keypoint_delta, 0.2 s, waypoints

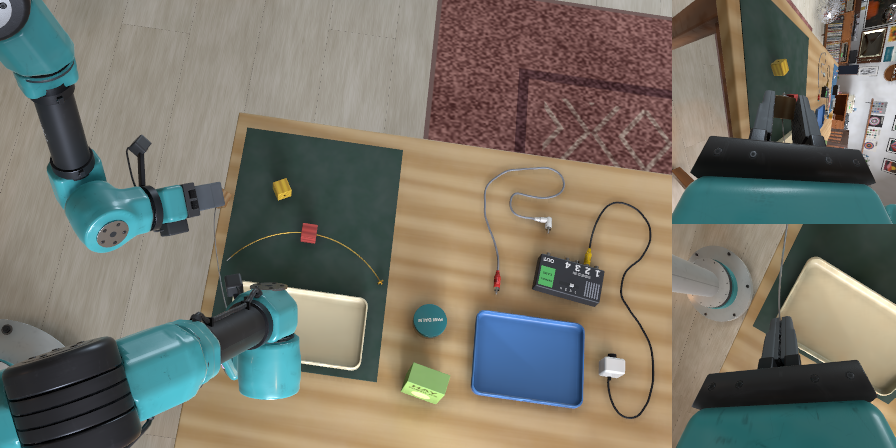R -68 1344 351, -27 85 45, 85 0 52, 0. L -121 1323 574, 80 44 41, 56 -80 -23, 24. Camera 2142, 6 93 37, 100 -6 0

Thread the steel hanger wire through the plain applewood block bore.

R501500495496500497503500502 L500500500486519506513481494
